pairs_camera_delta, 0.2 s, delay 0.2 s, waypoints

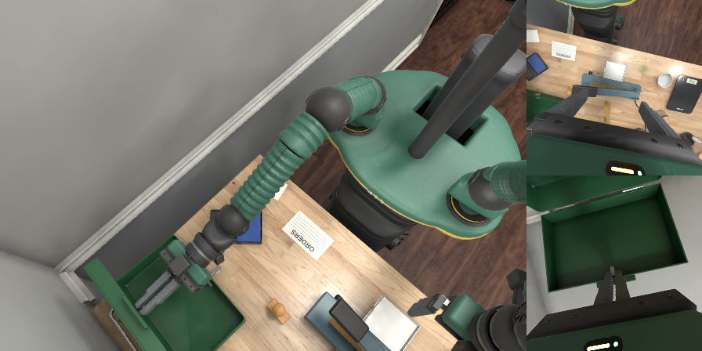R -253 278 780, -72 69 -11, 68 67 -30, 7. L 313 277 631, 0 41 91, 72 64 -28, 110. Base. Camera 1086, 0 -41 -91

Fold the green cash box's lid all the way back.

R: position x=-24 y=+19 z=-15 rotation rx=-0.4 ry=-0.4 rz=+0.1 grip=-1 | L: position x=+0 y=+1 z=+0 | base forward=+1 left=+0 turn_left=+0.0
